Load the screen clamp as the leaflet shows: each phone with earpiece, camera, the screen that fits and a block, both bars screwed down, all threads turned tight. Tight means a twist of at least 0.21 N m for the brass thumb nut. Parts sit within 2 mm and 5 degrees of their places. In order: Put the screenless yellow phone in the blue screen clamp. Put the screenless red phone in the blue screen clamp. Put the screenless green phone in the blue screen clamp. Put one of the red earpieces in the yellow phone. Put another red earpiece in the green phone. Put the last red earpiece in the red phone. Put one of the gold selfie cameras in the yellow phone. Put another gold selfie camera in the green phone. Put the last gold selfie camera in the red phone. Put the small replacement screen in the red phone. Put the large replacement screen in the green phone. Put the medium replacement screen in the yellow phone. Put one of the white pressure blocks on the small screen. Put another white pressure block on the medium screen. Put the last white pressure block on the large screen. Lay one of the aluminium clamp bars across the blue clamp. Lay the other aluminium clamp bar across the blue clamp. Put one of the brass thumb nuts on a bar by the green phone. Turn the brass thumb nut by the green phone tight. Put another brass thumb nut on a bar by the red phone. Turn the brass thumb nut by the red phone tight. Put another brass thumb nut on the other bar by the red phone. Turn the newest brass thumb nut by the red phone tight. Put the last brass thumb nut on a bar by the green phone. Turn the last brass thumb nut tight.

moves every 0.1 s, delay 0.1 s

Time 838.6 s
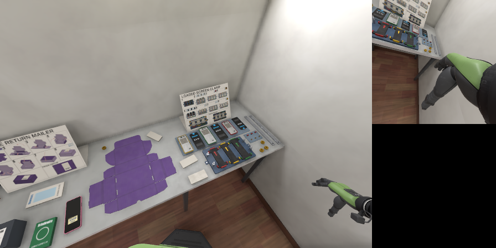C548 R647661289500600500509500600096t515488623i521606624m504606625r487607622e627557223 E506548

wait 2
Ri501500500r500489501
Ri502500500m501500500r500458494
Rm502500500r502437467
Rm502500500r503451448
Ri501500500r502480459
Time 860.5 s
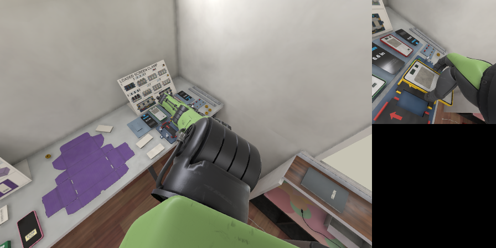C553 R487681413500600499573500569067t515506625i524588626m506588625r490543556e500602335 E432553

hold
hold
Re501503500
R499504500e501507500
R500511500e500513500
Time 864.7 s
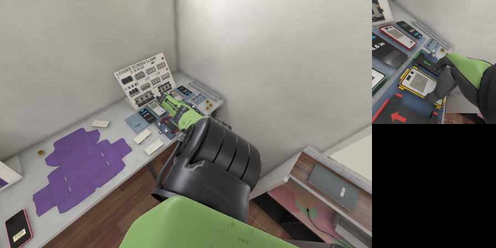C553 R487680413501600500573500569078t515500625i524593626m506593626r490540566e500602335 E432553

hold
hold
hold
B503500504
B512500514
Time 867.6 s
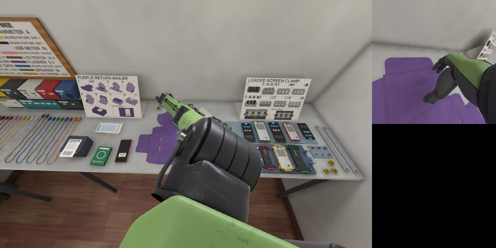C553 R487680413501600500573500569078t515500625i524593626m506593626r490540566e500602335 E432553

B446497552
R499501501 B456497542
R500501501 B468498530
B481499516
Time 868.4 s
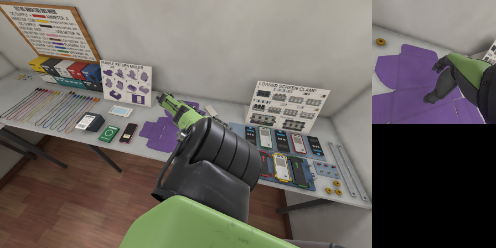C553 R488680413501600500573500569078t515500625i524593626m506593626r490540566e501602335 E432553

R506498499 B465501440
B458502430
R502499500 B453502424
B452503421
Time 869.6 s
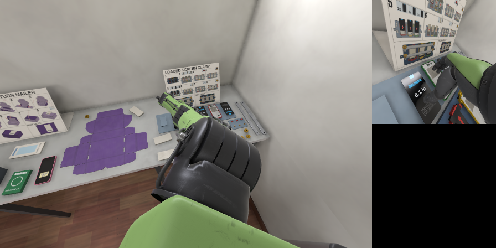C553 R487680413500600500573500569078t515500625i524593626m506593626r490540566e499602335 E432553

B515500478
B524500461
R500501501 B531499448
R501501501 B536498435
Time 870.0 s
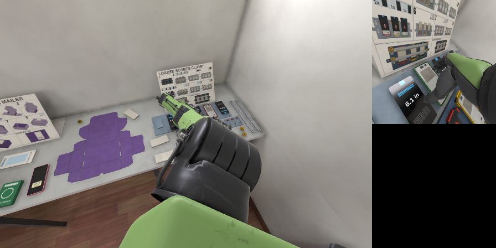C553 R487680413501600500573500569078t515500625i524593626m506593626r490540566e500602335 E432553

B540498428
R501500501 B543498425
B543498426
B540498428
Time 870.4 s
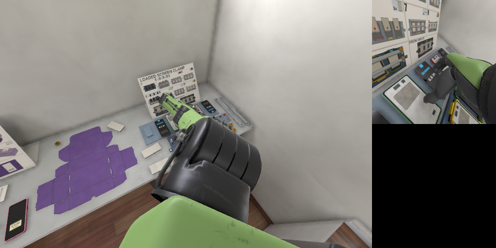C553 R487680413501600500573500569078t515500625i524593626m506593626r490540566e500602335 E432553

B535498436
B529499447
R501499499 B521499462
R499499499 B512500479
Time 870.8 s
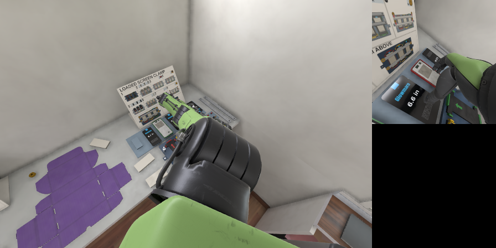C553 R488681413501600500573500569078t515500625i524593626m506593626r490540566e501602335 E432553

R499499498
R499499498
hold
hold
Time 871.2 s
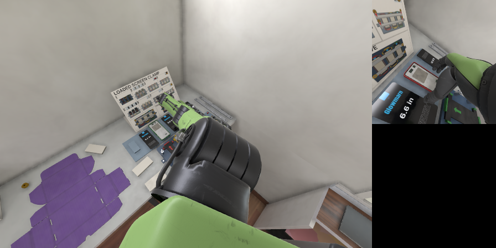C553 R487680413501600500573500569078t515500625i524593626m506593626r490540566e500602335 E432553

hold
R504491510
R508483518500501500500t500504500i500498500m500498500
R509481518t500499500i500501500m500500499
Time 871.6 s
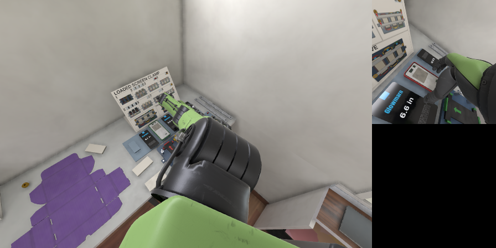C553 R488680414501600500573500569078t515500625i524593626m506593626r490540566e500601335 E432553

R506488511500501500500t500504500i500498500m500497499
R503493506t500499500i499500500m500501500
Ri500499500
Ri500501500
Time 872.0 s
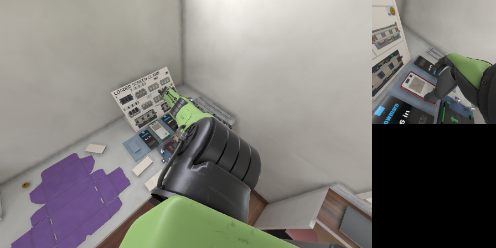C553 R490674420500600500573500568074t515503625i524592626m506591625r490540566e498596339 E432553

hold
hold
hold
R500500500
R501500500
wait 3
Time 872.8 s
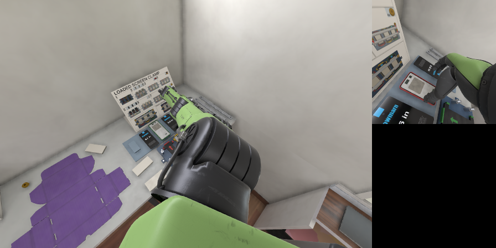C553 R491674420500600500573500568077t515501625i524593626m506593625r490540566e498596339 E432553

R500502500
R500508500e499508500
R499517500e499517500
R499525500e499524500
R499528501e498524500
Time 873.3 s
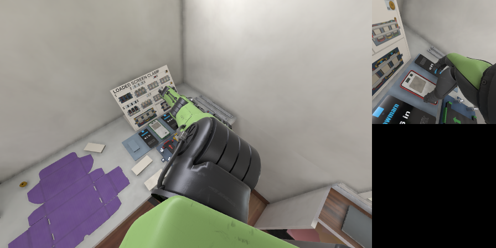C553 R491674420500600500573500568077t515501625i524593626m506593625r490540566e498595339 E432553

R500530501e498523500
R500527500e499523500
R499522501e500523500
R499516501e502523501
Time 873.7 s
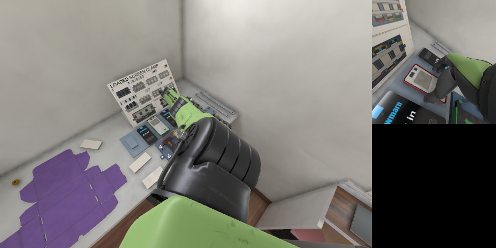C553 R491675420499600500573501568077t515501625i524593626m506593625r490540566e497595339 E432553

R500509501
hold
hold
hold
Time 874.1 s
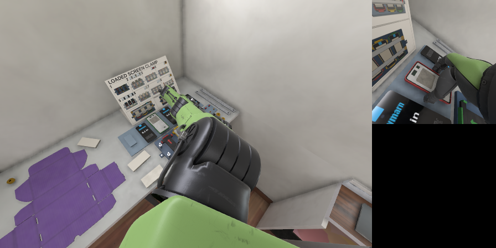C553 R491674420500600500573500568077t515501625i524593626m506593625r490540566e498596339 E432553

hold
Rt500502500i500497500m500497500
Rt500509500i500490500m500495500
Rt500509500m500495500
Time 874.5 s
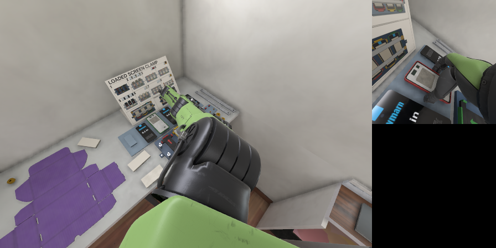C553 R491674420500600500573500568074t515502625i524591626m506591625r490540566e498596339 E432553

Rt500503500i500496500m500495500
Rt500497500i500501500m500495500
Rt500502500i500499500m500499500
Rt501512500i500495500m500497500r500500498
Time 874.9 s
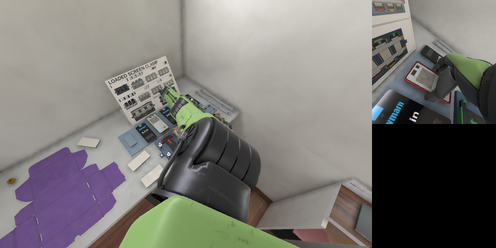C553 R491674420500600500573500568066t515505625i524586626m506586625r490540566e498596339 E432553

Rt501520499i499491500m500493499r500500497
Rt501520498i499490499m500490498r500500497
Rt501520498i499488499m500489498r500500497
Rr500500497
R500499500r500500497
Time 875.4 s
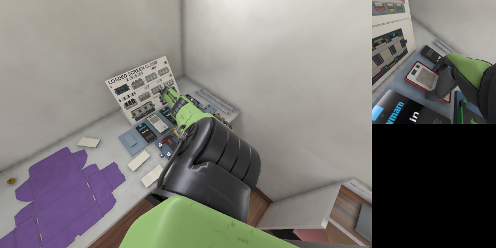C553 R491674420500600500573500568062t515508625i524585625m506585625r490540562e498596339 E432553

Rr500501497
hold
Rt500520498r500501498
R500498500
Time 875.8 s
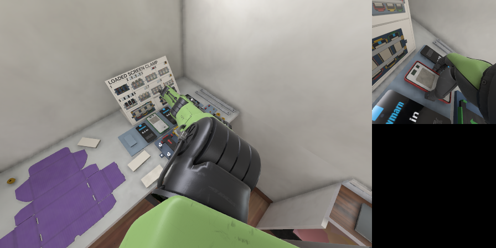C553 R491674420500600500573500568062t515508625i524585625m507585625r490541558e498596339 E432553

R500493500r500501498e499493500
R500486500e499485500
R499478500e500480500
R500472499e502478500
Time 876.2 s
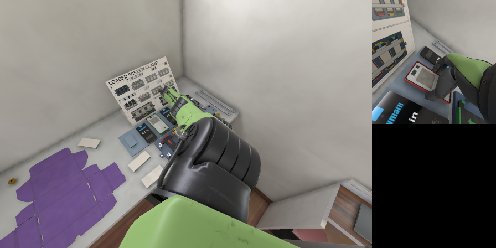C553 R491674420500600500574500568062t515508625i524585625m507585625r490542556e498596339 E432553

R500472499e502477500
R501474499e500476500
R500476498e499477500
R500476499e499477500
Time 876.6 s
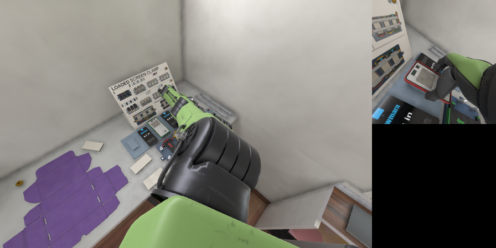C553 R491672420501600500574499568062t515508625i524585625m507585625r490542556e498596339 E432553

R500476499e500477500
R500475499e500476500
R500476499500500501500e499476500
R500481499e498477500
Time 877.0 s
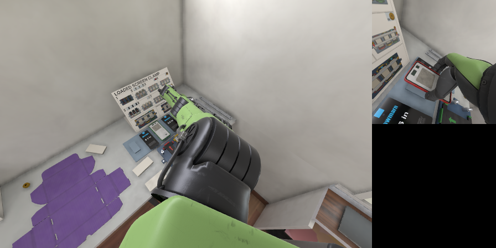C553 R491672420501600500574499568062t515508625i524585625m507585625r490542556e498596339 E432553

R500488499e498484500
Rt502520498r500501500
R500499500
hold
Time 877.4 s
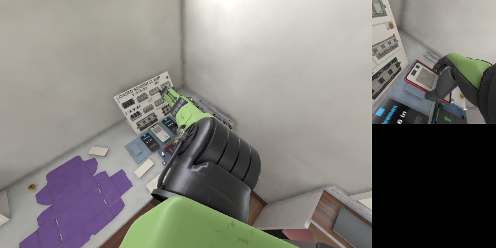C553 R491674420500600500574500568062t515508625i524585625m507585625r490543556e498596339 E432553

hold
hold
B500500504
B499500517
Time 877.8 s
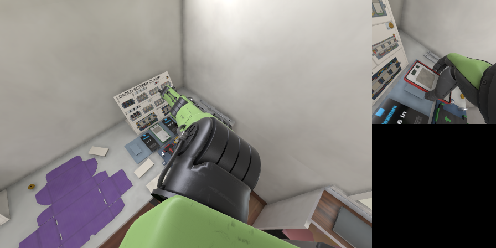C553 R491674420500600500574500568062t515508625i524585625m507585625r490543556e498596339 E432553

B498500534
R497499499 B497500544
B497500540
B498500523
